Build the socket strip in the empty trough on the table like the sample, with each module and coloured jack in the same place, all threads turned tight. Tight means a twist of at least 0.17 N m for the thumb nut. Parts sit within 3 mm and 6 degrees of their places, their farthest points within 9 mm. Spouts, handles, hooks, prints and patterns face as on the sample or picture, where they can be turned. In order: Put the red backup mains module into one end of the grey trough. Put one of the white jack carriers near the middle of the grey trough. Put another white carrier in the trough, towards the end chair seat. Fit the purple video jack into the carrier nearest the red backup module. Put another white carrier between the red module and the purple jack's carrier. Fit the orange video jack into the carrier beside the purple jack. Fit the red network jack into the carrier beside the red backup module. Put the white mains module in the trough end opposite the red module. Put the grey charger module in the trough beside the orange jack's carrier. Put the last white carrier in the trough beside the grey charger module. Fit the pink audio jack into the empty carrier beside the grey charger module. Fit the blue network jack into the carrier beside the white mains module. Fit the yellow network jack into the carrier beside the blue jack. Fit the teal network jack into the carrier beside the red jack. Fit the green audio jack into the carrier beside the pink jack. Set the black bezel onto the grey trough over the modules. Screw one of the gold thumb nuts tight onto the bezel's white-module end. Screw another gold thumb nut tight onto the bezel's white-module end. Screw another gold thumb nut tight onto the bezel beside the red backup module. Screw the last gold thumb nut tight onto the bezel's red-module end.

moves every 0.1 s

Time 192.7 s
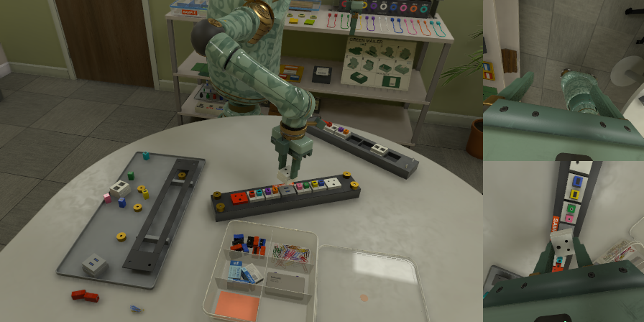C537 R536665457500600500567500426036e478584492 L623635673500600500477500403110e591592738

R555501527501467500500e527520488
R556500526500467499500
R556500526500467499500
R555500526500467500500
R555500527500467500500
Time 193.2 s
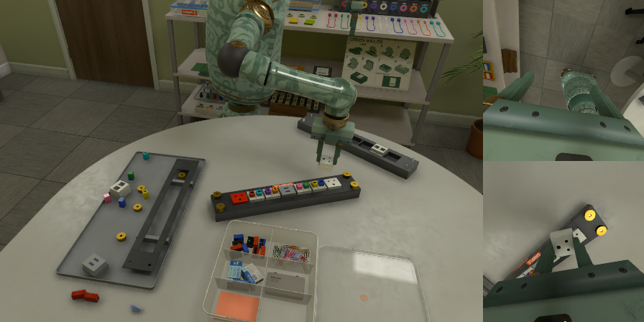C537 R566666471500600500598500479036e496597487 L623635673500600500477500403110e591592738

R556500527500467500500
R557500527500467499500
R556500527500467499500
R555500526500467500500e554511510
R556500527500468500500
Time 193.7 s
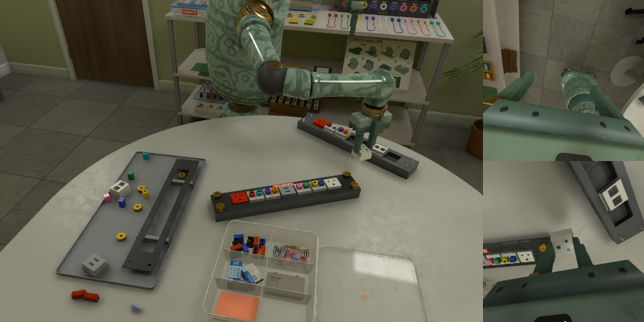C537 R596666486499600500592500540036e524609489 L623635673500600500477500403110e591592738

R556500527500472499500
R553501526500477499500e553497520
R547505522500484499500
R538509518500491499500
R522514511500496499500
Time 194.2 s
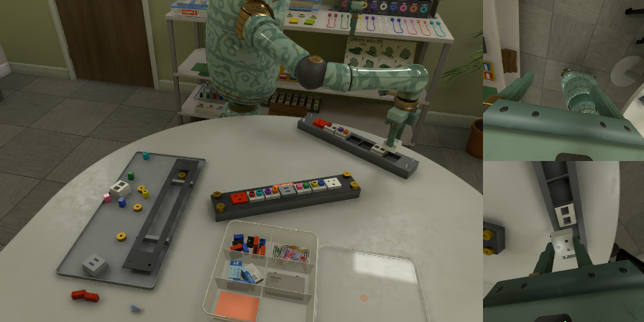C537 R623668499500600500570500571036e550610500 L623635673500600500477500403110e591592738

R508515503
R500510499
hold
R499500500
hold
hold
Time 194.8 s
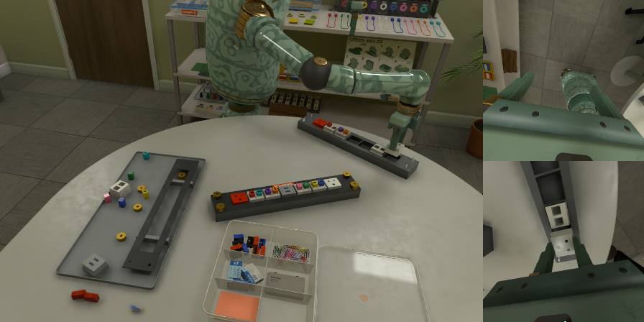C537 R625672500500600500570500572036e553612502 L623635673500600500477500403110e591592738

hold
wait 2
R499504500
R499509500499500501500
R499510500
R499509500500500500500
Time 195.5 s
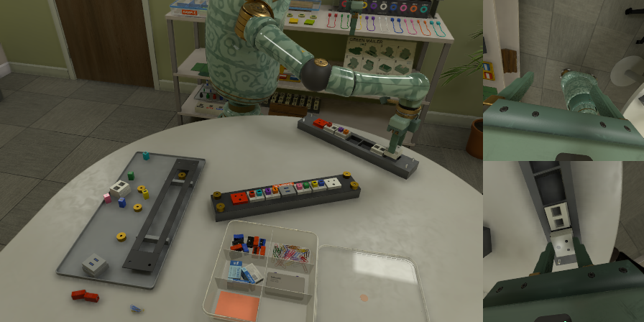C537 R625675500499600499570501572036e553613503 L623635673500600500477500403110e591592738

R499510500
R500510500
R500510500
R499513500
R499516500
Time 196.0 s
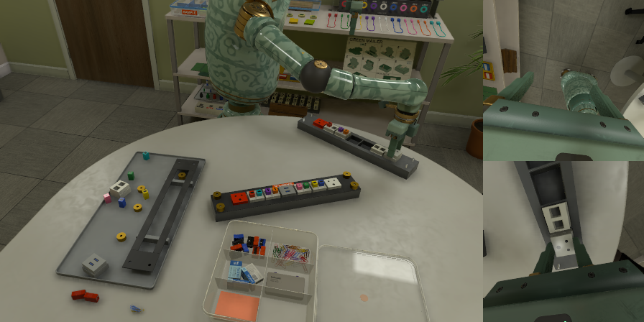C537 R625679500500600500570500572036e553615504 L623635674500600500477500403110e591592738

R498517500
R498515500
hold
R499506500
R499502500
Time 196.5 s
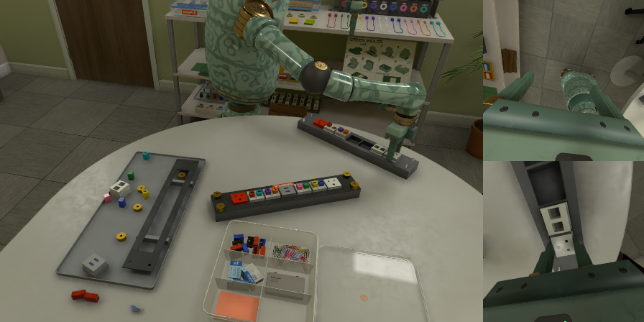C537 R625682500500600500570500572036e553616504 L623635674500600500477500403110e591592738

R499501500
hold
hold
R499500500500500501510
R499500500500500501508
hold
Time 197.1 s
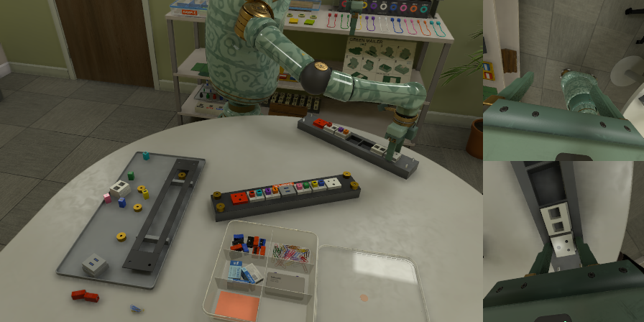C537 R625682500500600500570500571044e553616504 L623635673500600500477500403110e591592738

hold
R499496500
R499490500
R500482500
R500477501
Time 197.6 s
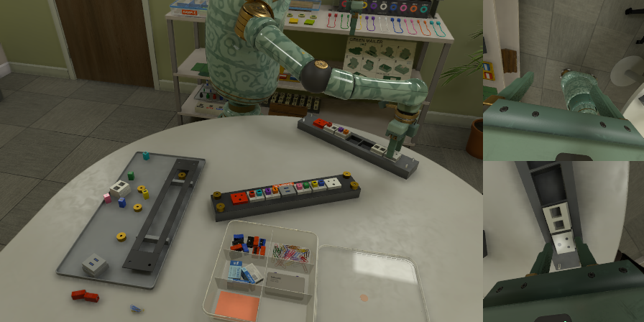C537 R625678500499600500570501571044e553614503 L623635673500600500477500403110e591592738

R500477501
R499483500
R499489499
hold
hold
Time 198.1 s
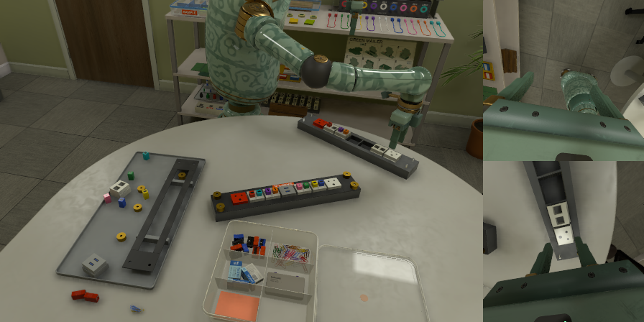C537 R625670500499600500570501572044e553610502 L623635673500600500477500403110e591592738

hold
B497498498
B489494492
B477488483
B466483474
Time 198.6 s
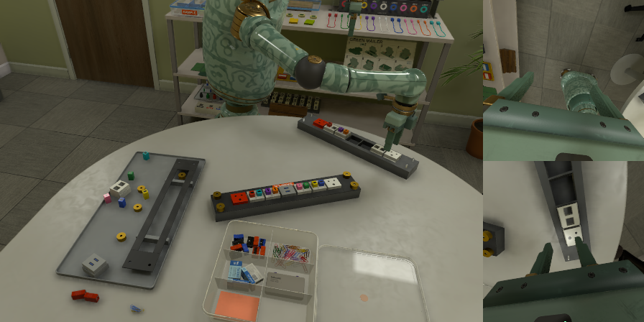C537 R617670496499600500572501570044e544610499 L620636669500600500474500403110e588592734

B457478468
B453476464
B452476464
B454477466
B460480470
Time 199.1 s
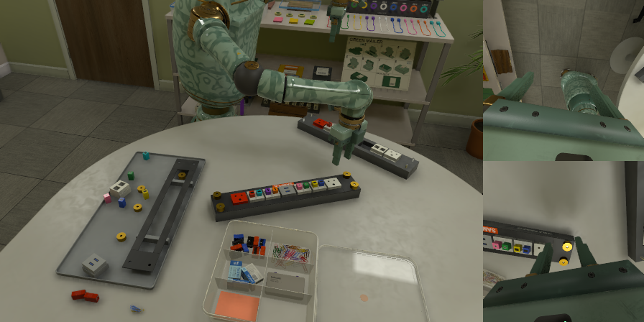C537 R572670476499600500580501560044e501610489 L596635648500600500462500407110e574592716

B470484477
B481490485
B492495494
B496496498
B494490499
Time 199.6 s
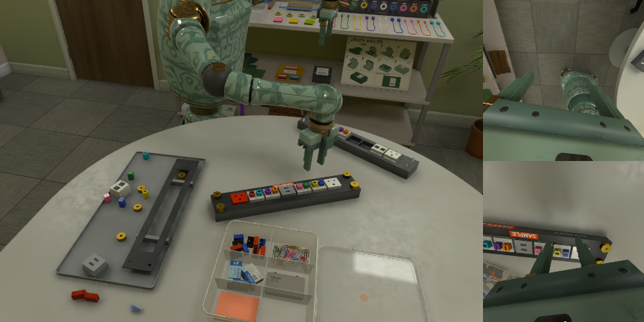C537 R554670470499600500583501556044e483610487 L587635641500600500458500409110e568592710

B488483497
R497499499 B483476496
B480471495
B477466495
B474462494
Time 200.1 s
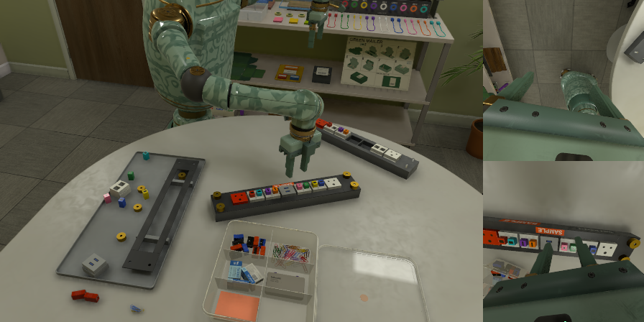C537 R538670461499600500584501555044e467610478 L574635631500600500456500410110e555592700

B471458493
B470457493
B470456493
B470457493
B471458493
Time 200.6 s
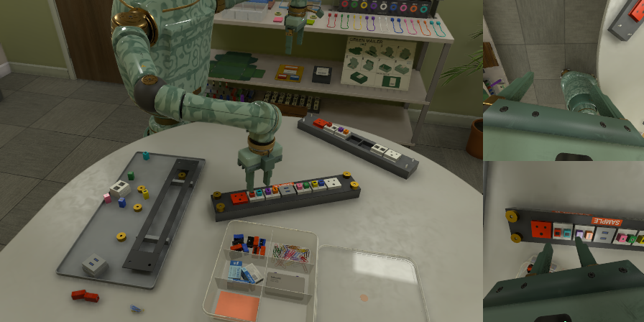C537 R509670445499600500585501553044e439610464 L549635613500600500454500411110e533592684

B473461493
B476465494
B479470495
B483475496
B487481497
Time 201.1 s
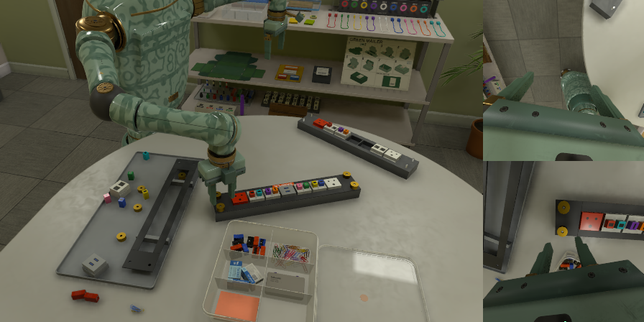C537 R486670433500600500586500551044e417610454 L530635601500600500452500412110e515592671

B492488498
B496495499
hold
hold
hold
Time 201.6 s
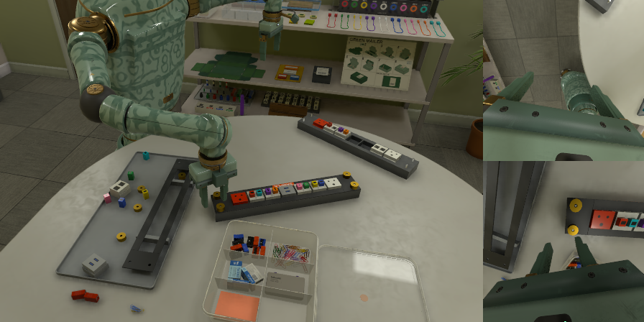C537 R482670431499600500586501550044e413610452 L527635599500600500452500412110e512592669

hold
hold
hold
hold
Re500491499
Re501485498
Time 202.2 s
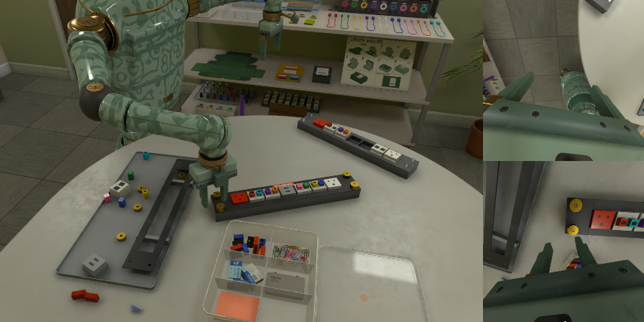C537 R482670431499600500586501551044e413609452 L526635598500600500452500412110e512591669

Re501484498
Re502485498
Re502485499
Re502487500
R499499501
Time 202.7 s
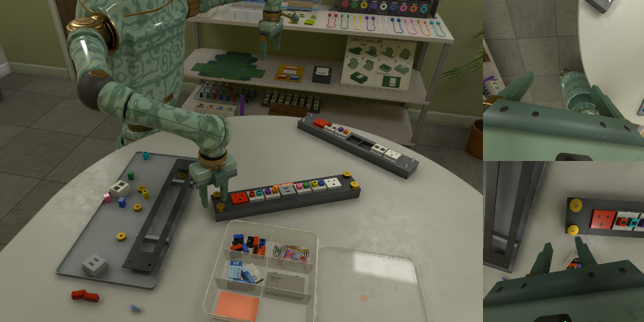C537 R482670431499600500586501550044e414601451 L526635599500600500452500412110e512592669

hold
hold
hold
R495500497500505500500
R489500494500512500503
R481501490500523500500
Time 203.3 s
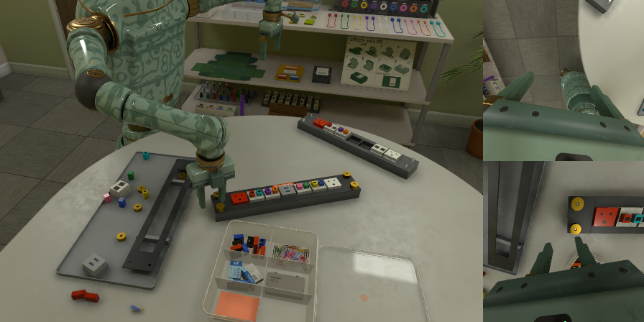C537 R480670430499600500590501543045e412600450 L527635599500600500452500412110e512592669

R475501486500533500500
R469501483500538500500
R464502480499541500500
R462502479499543500500
R461502479500543500500
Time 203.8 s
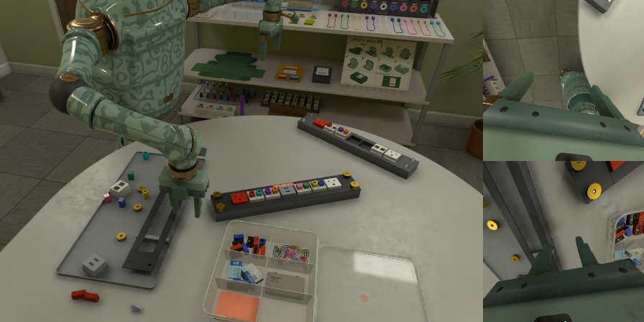C537 R463671420499600500597500474047e398601447 L526635599500600500452500412110e512592669

R461502479500543500500
R462502479499542500500
R462502479499542500500
R461502478499542500500
R461502478500543500500
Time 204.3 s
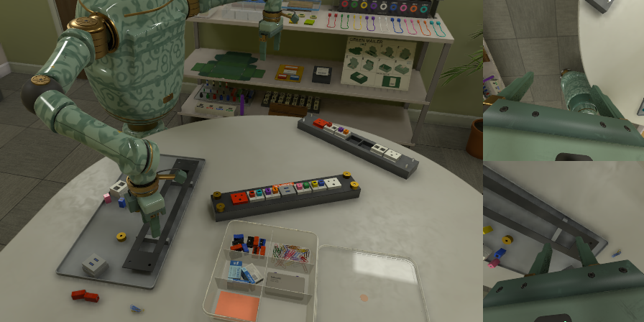C537 R443673408500600500549500413047e383602446 L526635599500600500452500412110e512592669

R461502478500543500500
R462502478499542500500
R462502478499542500500
R463502480500541500500
R465503481500537500500
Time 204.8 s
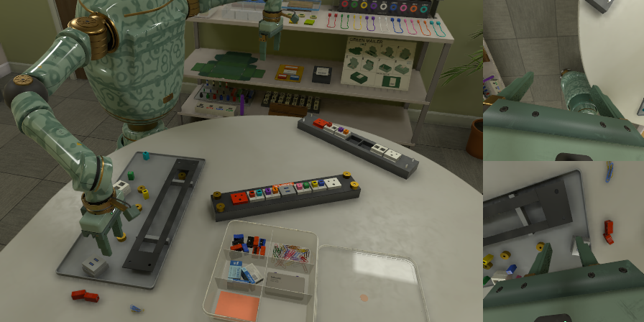C537 R422674396500600501472501404047e373602447 L526635599500600500452500412110e512592669

R470507483499527501500
R477511487499517501500
R486514493500508500500
R494513497500503500500
R498508499
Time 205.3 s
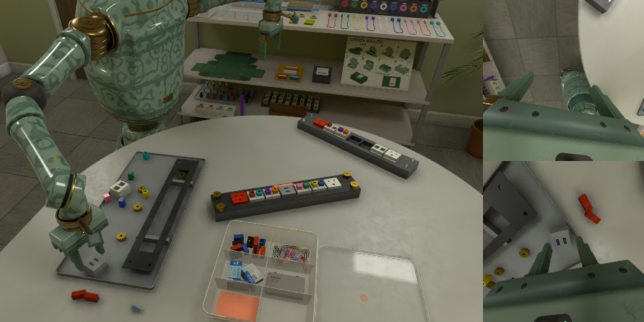C537 R412680390500600501445500416047e372604447 L526635599500600500452500412110e512592669

hold
hold
hold
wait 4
R502501502
R504503504
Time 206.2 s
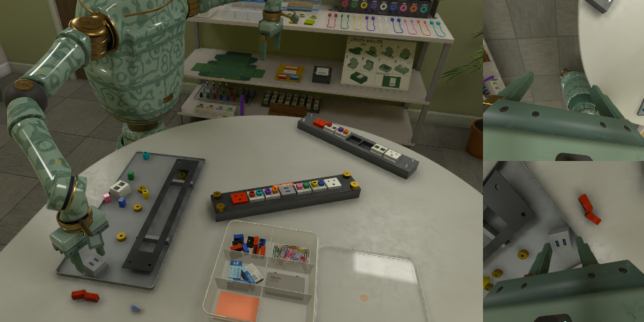C537 R412681391500600500445500416047e372605447 L526635599500600500452500412110e512592669

R503507503
R500509501499500499500
R499507500
hold
hold
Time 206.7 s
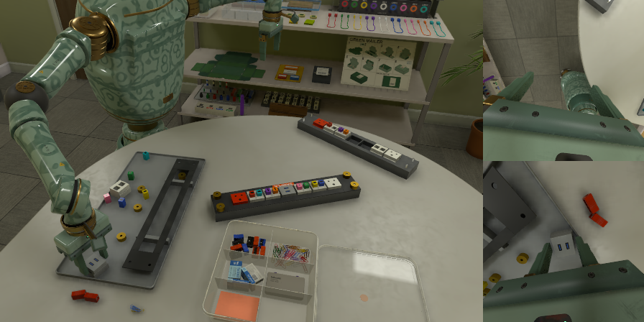C537 R413685391500600499445500416047e373606447 L526635598500600500452500412110e512592669

R500499500500500500479
hold
hold
hold
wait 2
R500493501
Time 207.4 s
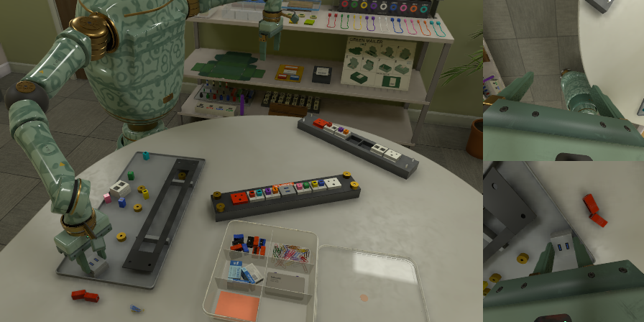C537 R413685391500600500445500416036e373606447 L526635599500600500452500412110e512592669

R500485501
R500475500
R500468500501500500500
R499467500
R500471500
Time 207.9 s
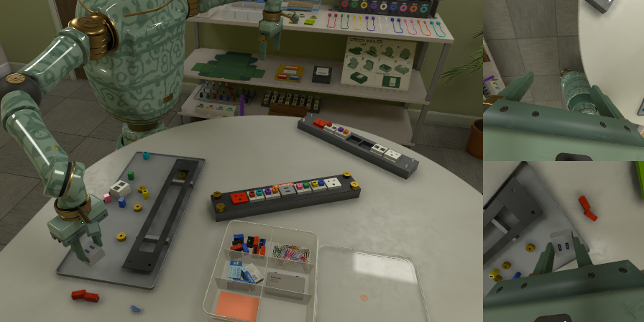C537 R413673391501600500445500416036e369601448 L526635599500600500452500412110e512592669

R500479500
R500486500
hold
hold
hold
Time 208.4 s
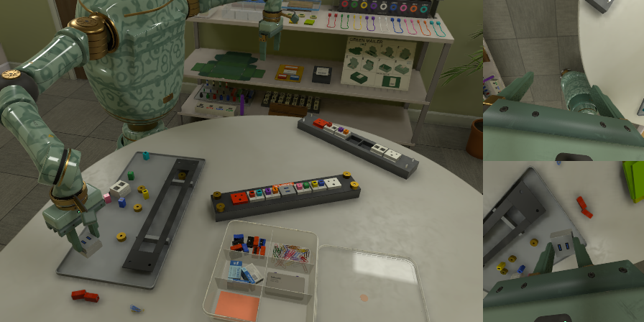C537 R413665391500600500445501416036e368600448 L526635598500600500452500412110e512592669

B501501499
R499499501 B503506498
B507512496
R501498501500500501500 B511518493
B515524491
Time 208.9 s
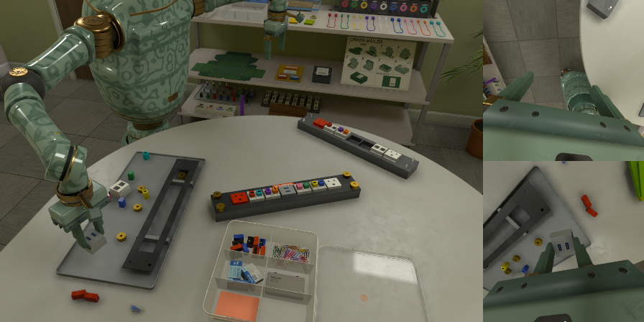C537 R415665394500600500444500417036e371600451 L531635600500600500451500413110e518592670

B518530489
B520534488
B523538486
B525541485
B526542484
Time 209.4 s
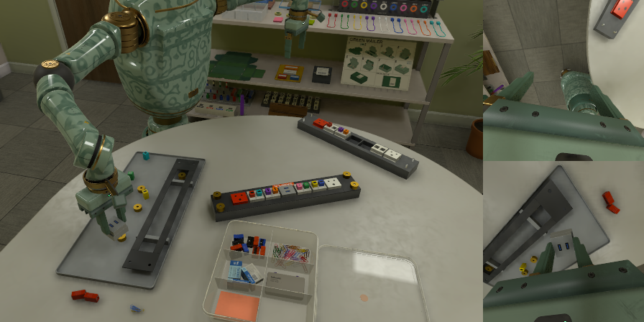C537 R426665405500600501440500420036e384600463 L553635604500600500446500416110e541592675

B527544484
B527544484
B527544484
B526542484
B525540485
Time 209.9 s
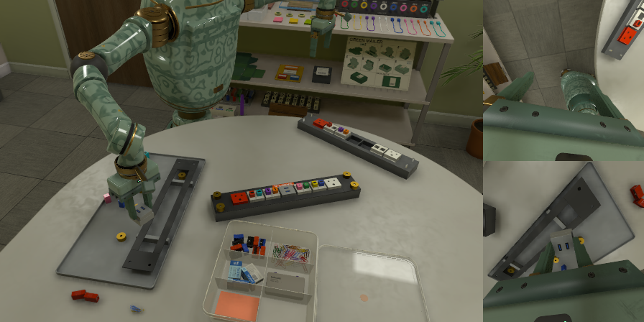C537 R439665416500600500435500424036e401600477 L578635608500600500441500419110e570592679

B522537487
B519533488
B517528490
B514522492
B510516494
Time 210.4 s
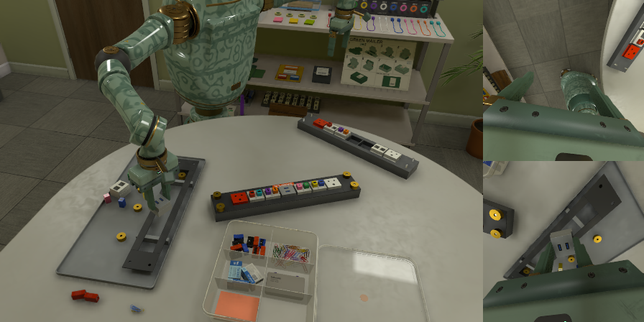C537 R449665424500600500432500426036e413600486 L595635609500600500438500422110e591592681

B506511496
B503505498
B503504500
B507509500
B512516500
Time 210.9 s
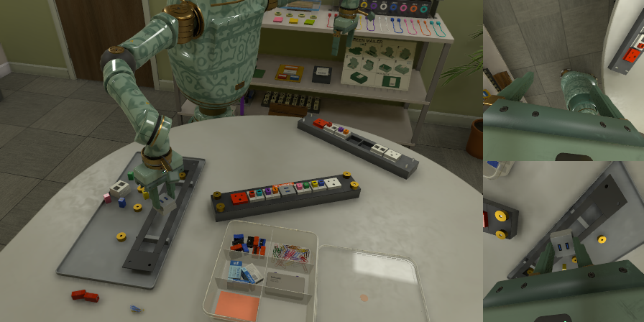C537 R452665425500600501432501427036e417600488 L599635610501600500438500422110e596592682

B517522500
B521527501
B523529500
B524530500
B523530500
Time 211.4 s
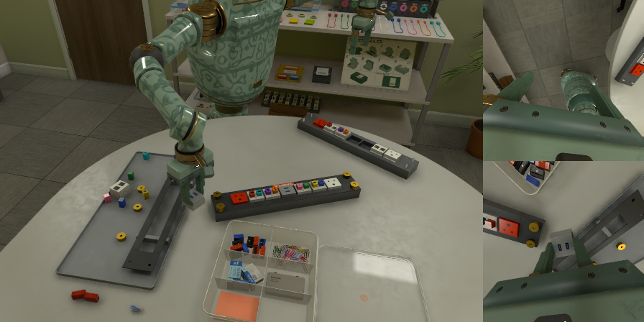C537 R471665429500600501432500427036e435600492 L618635615500600500438500422110e614592686

B521528500
B519524500
B515519500
B510513500
B505507500
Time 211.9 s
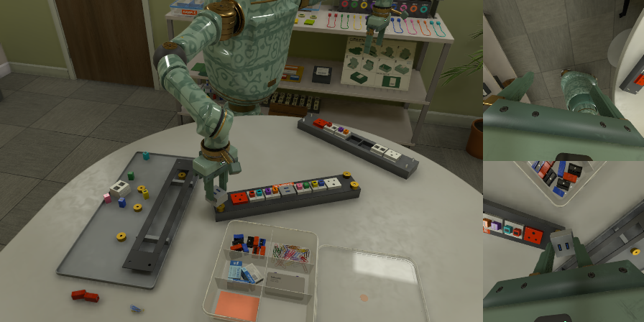C537 R484665433500600501432500427036e450600496 L631635618500600500438500422110e628592690

hold
hold
hold
hold
R508499507
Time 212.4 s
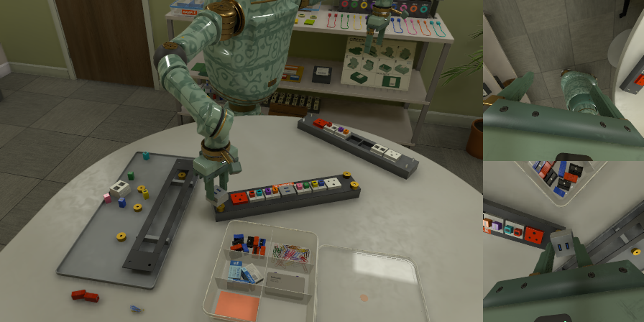C537 R484665433500600501432500427036e450600496 L631635618500600500438500422110e629592690

R517499514
R528500523
R539500531
R545500536
R547500539
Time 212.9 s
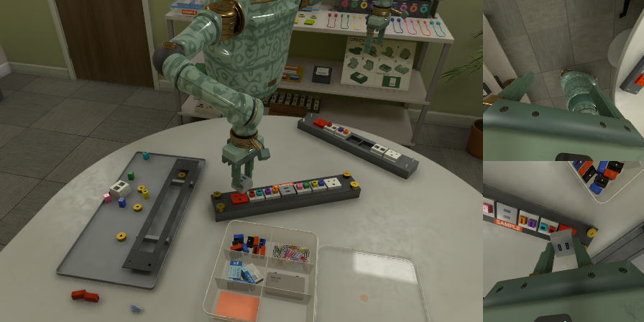C537 R503665448499600500432500427036e449600496 L631635618500600500438500422110e629592690

R548500539500501499500
R549500539
R549500539
R548500539
R548500539
